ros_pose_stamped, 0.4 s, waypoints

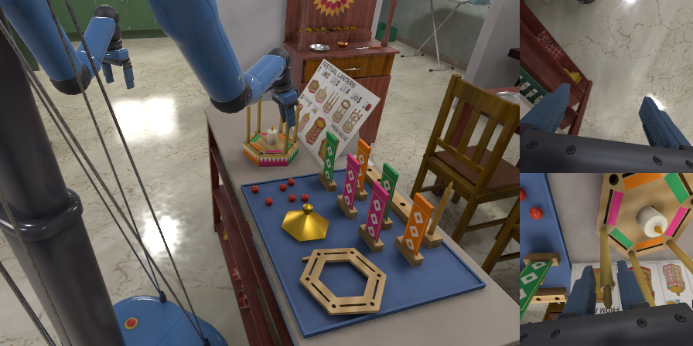R 650 -194 980, 21 -15 -97, 57 82 0, 31. L 482 418 1044, 0 0 -100, 0 100 0, 94. Base. Camera -376 -631 1535, 72 38 -57, 48 -87 3
right_pose: {position: {x: 0.6503, y: -0.1935, z: 0.9797}, orientation: {x: 0.294, y: 0.947, z: -0.041, w: 0.123}}
right_gripper: {position: 0.0308}
left_pose: {position: {x: 0.4823, y: 0.4181, z: 1.0441}, orientation: {x: 0.000, y: -1.000, z: 0.000, w: 0.000}}
left_gripper: {position: 0.0940}
base: {forward: 0.0000, left: 0.0000, turn_left: 0.000}

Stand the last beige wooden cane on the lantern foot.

right_pose: {position: {x: 0.6483, y: -0.1930, z: 0.9868}, orientation: {x: 0.295, y: 0.947, z: -0.041, w: 0.123}}
right_gripper: {position: 0.0307}
left_pose: {position: {x: 0.4821, y: 0.4181, z: 1.0442}, orientation: {x: 0.000, y: -1.000, z: 0.000, w: 0.000}}
base: {forward: -0.0001, left: 0.0001, turn_left: 0.000}
